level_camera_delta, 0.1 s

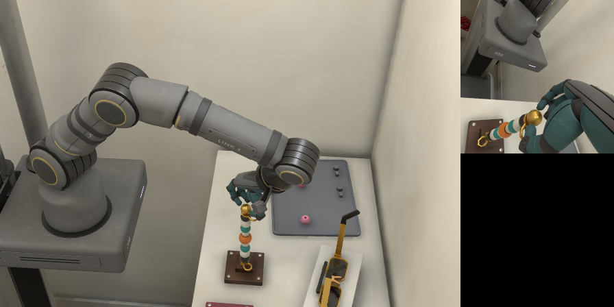R 30 825 804, 0 100 0, -67 0 74, 16, tips 14 19 91, 14 59 92, 6 37 62. Base. Camera 1824, 0 65 76, 100 0 0

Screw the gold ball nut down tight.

R500500500500500500499t501503500i500498500m500500500 B500500500
